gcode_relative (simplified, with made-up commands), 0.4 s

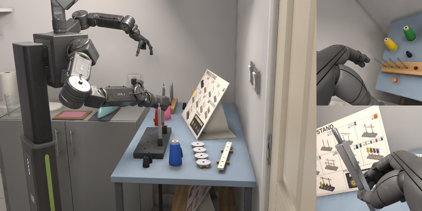R 373 -362 1030, 61 62 -48, 71 -70 0, 7, tips 14 28 104, 20 47 105, 7 46 105, -8 35 47, -18 34 43. L 579 90 1206, 0 0 -100, -100 0 0, 81, tips 13 11 103, 20 -89 104, 5 -90 105, -8 -34 55, -18 -32 50. Base. Camera -595 -1659 1449, 57 78 -25, 81 -59 -3

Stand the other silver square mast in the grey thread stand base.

T1 G91 G1 X9.3 Y8.7 Z-17.1 A-2.3 B-1.4 C-1.1 S0.0
